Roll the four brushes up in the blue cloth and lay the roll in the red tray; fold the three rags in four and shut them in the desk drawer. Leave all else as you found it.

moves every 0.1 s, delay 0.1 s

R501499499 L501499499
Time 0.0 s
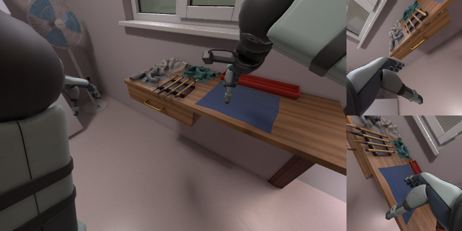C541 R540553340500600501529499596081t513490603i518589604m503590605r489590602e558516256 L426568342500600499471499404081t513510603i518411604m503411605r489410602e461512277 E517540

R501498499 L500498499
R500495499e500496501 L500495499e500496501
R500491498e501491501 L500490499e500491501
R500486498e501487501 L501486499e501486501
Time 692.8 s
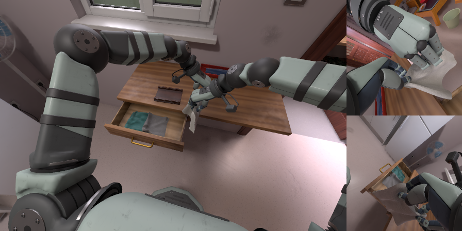C555 R522608332500600500403501526000t512536602i514549605m503548605r489544602e588538275 L527608351500600500403500526000t514463602i515450605m503453604r489456602e453538314 E515555

B500521500
B500534500
B500545500
B500554500
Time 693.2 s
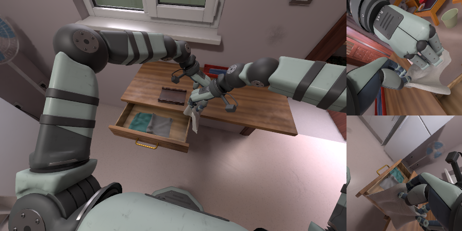C555 R521608332500600500403500526000t512536602i514549605m503548605r489544602e585538276 L526608351499600500403499526000t514463602i515450605m503453604r489456602e450538314 E515555

B500559500
B500561500
B500560500
B501556500
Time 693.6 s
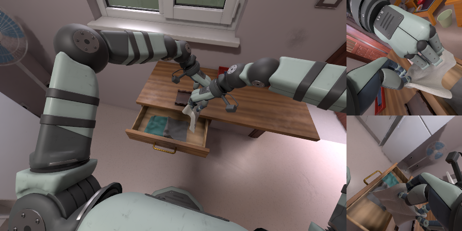C555 R522608332501600500403501526000t512536602i514549605m503548605r489544602e591538274 L527608351500600500403500526000t514463602i515450605m503453604r489456602e456538313 E515555

B501550501
B500541501
B500529500
B500516500
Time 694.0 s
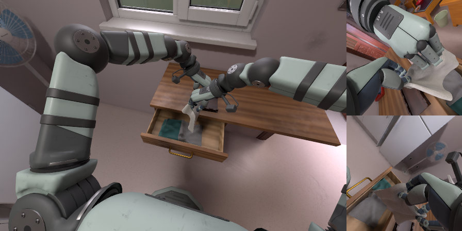C556 R523608332501600499403501526000t512536602i514549605m503548605r489544602e591538274 L528609351500600500403501526000t514463602i515450605m503453604r489456602e456538313 E515555

hold
hold
hold
hold
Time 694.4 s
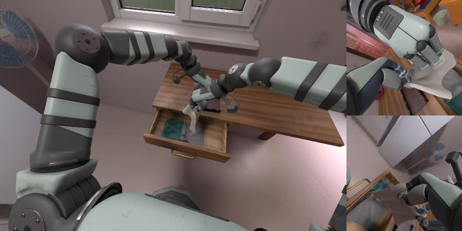C555 R522608332500600500403500526000t512536602i514549605m503548605r489544602e588538275 L528608351500600500403500526000t514463602i515450605m503453604r489456602e452538314 E515555

hold
hold
hold
hold
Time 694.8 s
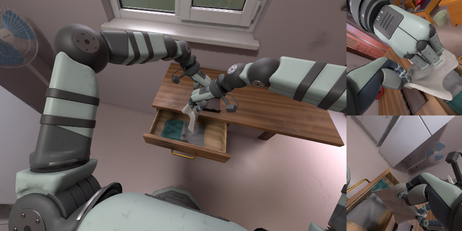C555 R522608332501600500403501526000t512536602i514549605m503548605r489544602e588538275 L527608351500600500403500526000t514463602i515450605m503453604r489456602e453538314 E515555

hold
hold
E487500
E464500
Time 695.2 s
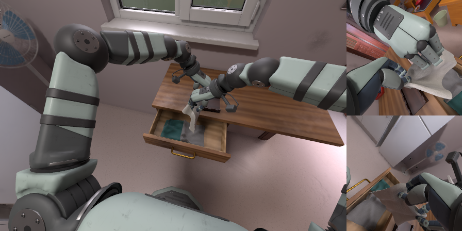C555 R522608332500600500403501526000t512536602i514549605m503548605r489544602e588538276 L527608351500600500403500525000t514463602i515450605m503453604r489456602e452538314 E515555

E443500
E441500
E458500
hold
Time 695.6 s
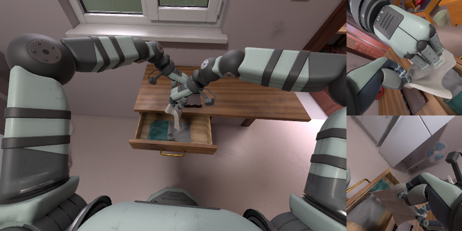C555 R501608335501600500400501505000t512536602i514549605m503548605r489544602e577538293 L502608354500600500400500505000t514463602i515450605m503453604r489456602e436538302 E503555

hold
hold
hold
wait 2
R489502496501496502500 L485502496501496502500
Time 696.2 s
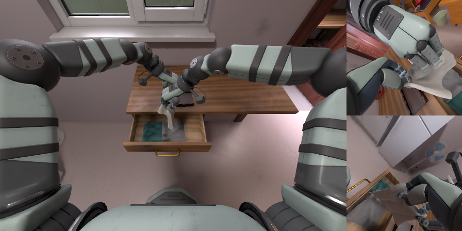C555 R496608335501600500400501500000t512536602i514549605m503548605r489544602e574538297 L496608354500600500400500500000t514463602i515450605m503453604r489456602e433538299 E500555

R479505494503492504500 L471505493503492503500
R475507493503490504500 L466507491503490504500
R476509493503490504500 L467509492503490504500
R479511495503490505500 L471511494503490504500
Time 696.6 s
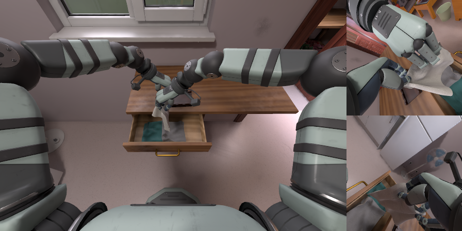C555 R489610334496600502400497491000t512536602i514549605m503548605r489544602e570540299 L486611352496600503401496490000t514463602i515450605m503453604r489456602e427534295 E500555

R482512496503490505500 L475512495503490504500
R484513496503490505500 L478513496503490505500
R485513497504491505500 L479513496503491505500
R486515498504493504500 L482515497503493504500
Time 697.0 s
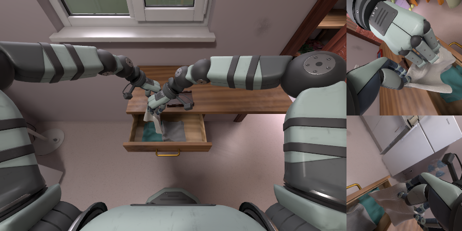C555 R481614332490599505403492477000t512536602i514549605m503548605r489544602e565545303 L476615351490599505403492477000t514463602i515450605m503453604r489456602e421531291 E500555

R487517498504495503500 L483517498504495503500
R489520499504496503500 L484520499504496503500
R490522499504497503500 L486522499504497504500
R492522499504498504500 L491523499504498504500e497511507
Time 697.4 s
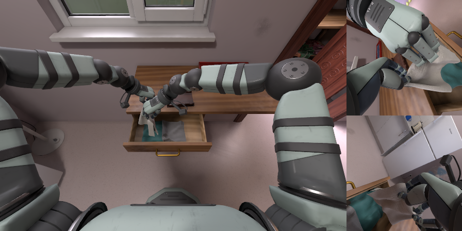C555 R474623332484598510407488467000t512536602i514549605m503548605r489544602e561550306 L467623350484598510406488467000t514463602i515450605m503453604r489456602e419532291 E500555

R495523500504499503500 L496522499504499503500e498513508
R497523500503502502500 L499522500504501502500e501514510
R498522501503505502500 L500523501503504501500e504515511
R499521501503506501500 L502522503503506501500
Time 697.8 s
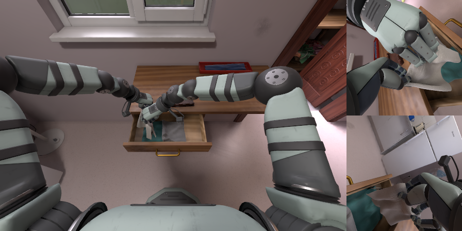C555 R471632333480597514408486464000t512536602i514549605m503548605r489544603e558557308 L464632351479597514408486464000t514463602i515450605m503453604r489456602e418537293 E500555

R500520501502506501500 L503520504502506501500
R501515501502505501500e501516503 L504515503502506501500
R503512500501505501500 L506512501501505501500
R506508499500506501500 L510509501500505501500
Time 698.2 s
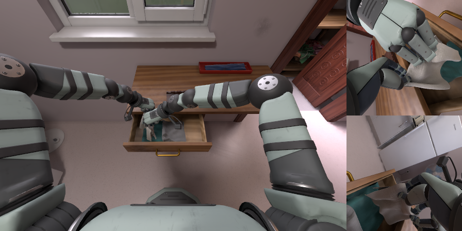C555 R471641334480596520405486472000t512536602i514549605m503548605r489544603e559563309 L465642352480596520405486473000t514463602i515450605m503453604r489456602e420542297 E500555

R511507498499506501500 L515507500500505501500
R516506498499505501500 L519505500500505501500
R519505499499505502500 L523505500499505501500
R520504499499505502500 L525505500499505501500
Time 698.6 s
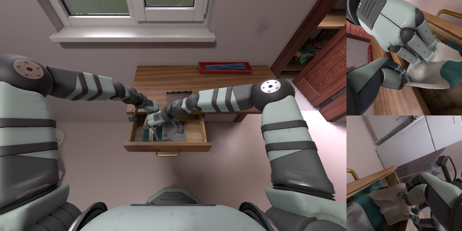C555 R475645334480596521403484480000t512536602i514549605m503548605r489544603e563565309 L471646353480596521403484480000t514463602i515450605m503453604r489456602e425545301 E500555

R521504499499505501500 L525505500499505501500
R520505499499505501500 L524505500499505501500
R519505498500505500500 L522505499499505501500
R518506498500504499500 L520506499500504500500
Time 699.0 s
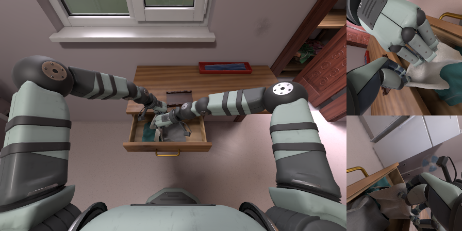C555 R482647334480596520403482487000t512536602i514549605m503548605r489544603e571566307 L480648353480596521402483486000t514463602i515450605m503453604r489456602e433548304 E500555

R517506499499503499500 L519507499500503499500
R516507499499503499500 L519507500500503498500
R516507499500503498500 L519507499499503498500
R517508499500503498500 L518507499499503498500
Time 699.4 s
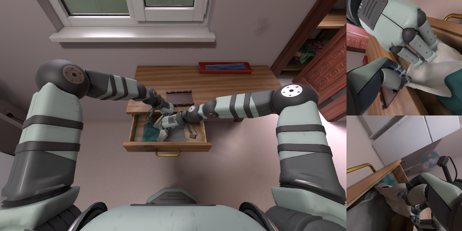C555 R490650334482596521402483493000t512536602i514549605m503548605r489544603e576567306 L490651353482596521402483493000t514463602i515450605m503453604r489456602e439551306 E500555

R516507499 L517507499
R510504498500501499500 L511504499500502499500
L504501499
hold
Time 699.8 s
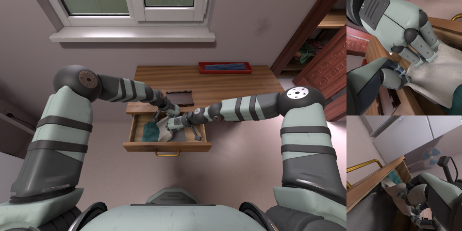C555 R497654334484596521401485496000t512536602i514549605m503548605r489544603e579567304 L496654353485597520401485497000t514463602i515450605m503453604r489456602e443555307 E500555

hold
hold
hold
L499499500
hold
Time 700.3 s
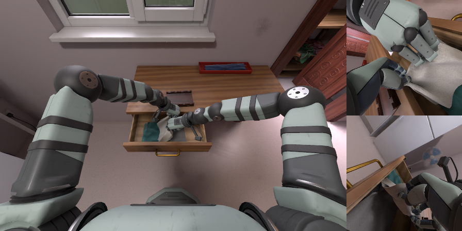C555 R497653334485597521401485496000t512536602i514549605m503548605r489544603e579567304 L496654353485597521401485497000t514463602i515450605m503453604r489456602e443555307 E500555

hold
hold
R506504499500501499500e503505499 L507503500500500499500
R513508499499502497500e506506498 L514507500500501498500
R516509499499502497500 L518510499500501497500
